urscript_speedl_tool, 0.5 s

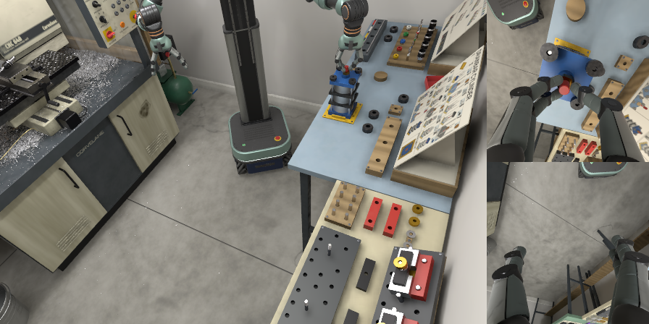R -449 769 1291, 4 99 -11, 99 -2 12, 126, tips 0 -75 146, 12 74 147, -12 74 147. L 303 796 1170, -1 100 3, 97 2 -23, 10, tips 0 12 146, 12 -15 147, -12 -15 146. Base. Camera 1866, -11 74 66, 99 15 0

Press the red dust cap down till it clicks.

speedl(in_tool([0.000, 0.000, 0.000, 0.00, 0.00, 0.00]), a=5) # right
rq_move(0) # right
set_thumb([0.000, 0.000, 0.000]) # right
set_index([0.000, 0.000, 0.000]) # right
set_middle([0.000, 0.000, 0.000]) # right
speedl(in_tool([-0.001, -0.001, -0.020, -0.02, -0.01, 0.00]), a=5) # left
rq_move(223) # left
set_thumb([0.000, 0.005, 0.000]) # left
set_index([0.000, 0.002, 0.000]) # left
set_middle([0.000, 0.002, 0.000]) # left
set_base([0.000, 0.000, 0.000])
